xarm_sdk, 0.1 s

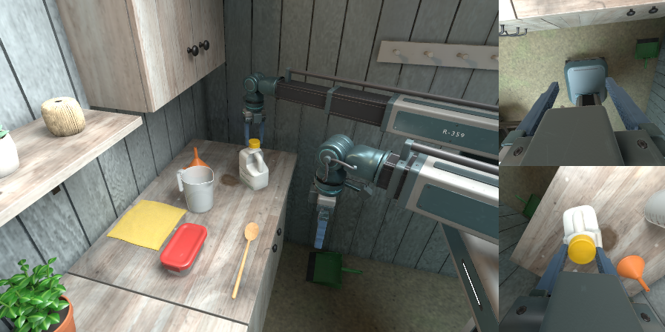R 719 -406 1072, 0 -1 -100, 84 54 0, 46. L 427 14 1072, 0 1 -100, 0 -100 -1, 80. Camera 458 583 1632, 23 -80 -55, -96 -27 0
right.set_servo_cartesian([719.2, -406.0, 1072.1, -179.9, 0.5, 123.0])
right.set_gripper_position(489)
left.set_servo_cartesian([426.9, 14.0, 1071.9, -179.6, -0.1, 0.0])
left.set_gripper_position(850)

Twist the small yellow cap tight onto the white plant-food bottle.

right.set_servo_cartesian([719.1, -404.9, 1071.2, -179.9, 0.5, 102.7])
right.set_gripper_position(386)
left.set_servo_cartesian([427.8, 13.7, 1071.1, -179.6, 0.0, 0.0])
